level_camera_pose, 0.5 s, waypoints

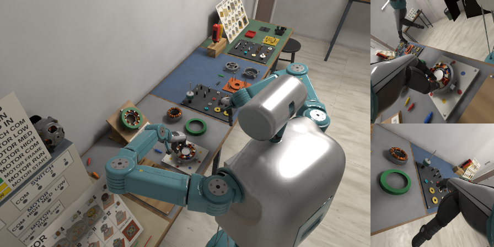R 203 939 980, 0 100 0, -25 0 97, 96, tips 15 -32 111, 21 125 112, 4 125 112. L -30 984 790, 1 100 2, -74 2 -67, 0, tips 15 -36 124, 16 -57 125, 6 -44 64. Base. Camera 1062, 0 71 70, 100 0 0
R551735495500600500475500597096t500500500i500500500m500500500 L493746448501600502426502433000t500500500i500500500m500500500 B500500500

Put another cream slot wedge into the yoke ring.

L493752448499600500426499433000t501489496i501510496
